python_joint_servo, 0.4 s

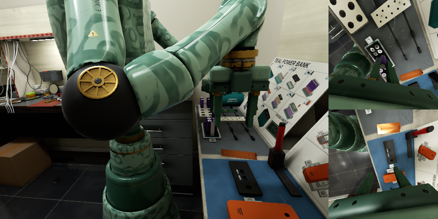R joints 10 43 -16 131 165 152 -106, 315 -289 175, 0 0 -100, 99 -13 0, 57. L joints 47 12 -74 96 85 -119 -28, 358 6 94, 0 0 -100, 61 -79 0, 17. Torso joints 430. Base. Camera 173 -648 338, -3 94 -33, 100 1 -6
right.servo_j([0.171, 0.749, -0.274, 2.280, 2.871, 2.660, -1.842])
right.gripper.move(0.057)
left.servo_j([0.814, 0.206, -1.293, 1.670, 1.490, -2.083, -0.480])
left.gripper.move(0.017)
torso.move(0.430)
base.move(0.000, 0.000, 0.000)

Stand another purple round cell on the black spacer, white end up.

left.servo_j([0.810, 0.207, -1.293, 1.665, 1.480, -2.072, -0.490])
left.gripper.move(0.007)
